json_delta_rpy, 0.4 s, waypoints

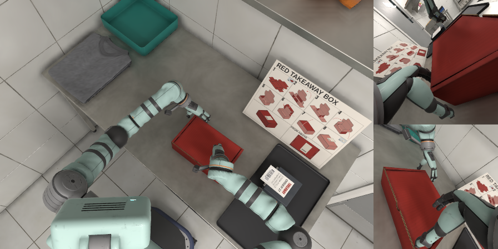R 474 -46 139, -5 5 -100, 93 36 -3, 67, tips 13 -10 103, 18 68 106, 4 70 105. L 610 118 61, 4 -13 -99, -28 95 -14, 72, tips 13 3 104, 17 -82 105, 3 -81 105. Base. Camera 154 -128 1185, 33 22 -92, 57 -82 1

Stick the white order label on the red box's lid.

{"right": {"position": {"x": 32.4, "y": -47.2, "z": 13.7}, "rotation": {"roll": -5.5, "pitch": 14.8, "yaw": 17.8}, "grip": 0.67, "thumb": {"thumb_x": -0.2, "thumb_y": 1.6, "thumb_z": 1.4}, "index": {"index_x": 0.0, "index_y": -7.9, "index_z": 0.0}, "middle": {"middle_x": -0.2, "middle_y": -9.0, "middle_z": 0.0}}, "left": {"position": {"x": 0.1, "y": 0.2, "z": -0.1}, "thumb": {"thumb_x": -0.3, "thumb_y": -0.1, "thumb_z": 0.0}, "index": {"index_x": 0.0, "index_y": -0.5, "index_z": -0.1}, "middle": {"middle_x": 0.1, "middle_y": -0.2, "middle_z": 0.0}}, "base": {"forward": -0.1, "left": 0.0, "turn_left": 0.0}}
